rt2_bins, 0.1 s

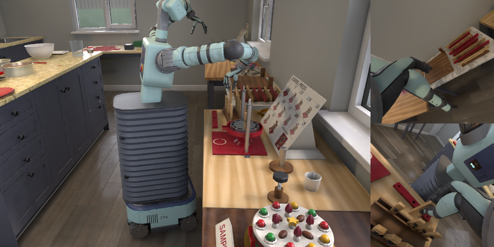R 408 -186 190, 1 0 -100, -98 19 -1, 5, tips 13 30 105, 17 48 106, 4 49 105. L 377 416 429, 0 0 -100, -100 0 0, 81, tips 13 10 103, 18 -89 104, 3 -90 105. Base. Camera -134 -1648 629, 18 91 -39, 98 -20 -2

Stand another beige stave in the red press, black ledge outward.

0 133 120 133 128 128 120 255 128 128 128 128 128 128 128 128 128 128 128 128 128 128 128 0 128 128 128 128 128 128 128 128 128 128 128 128
